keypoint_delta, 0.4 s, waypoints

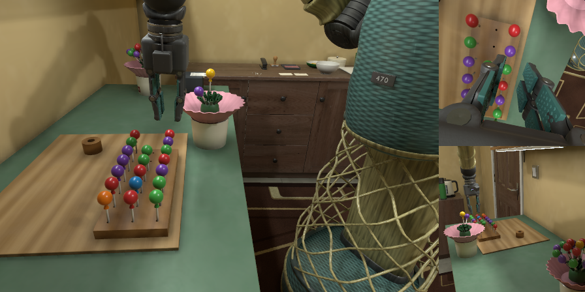R -104 206 564, -4 99 11, 100 4 -1, 29. Camera 380, 1 46 89, 100 -2 0

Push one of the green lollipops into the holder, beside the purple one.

R496553502492500460492503467
